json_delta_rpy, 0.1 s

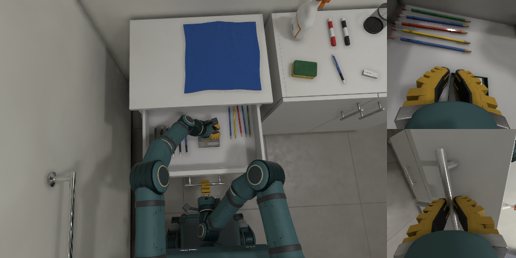R 400 19 45, 91 0 -42, 42 0 91, 9. L 635 -46 18, 0 -71 -71, -100 0 0, 10. Camera 393 62 1167, 22 0 -98, -5 -100 -1

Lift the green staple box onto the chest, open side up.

{"right": {"grip": 0.03}, "left": {"grip": 0.17}}
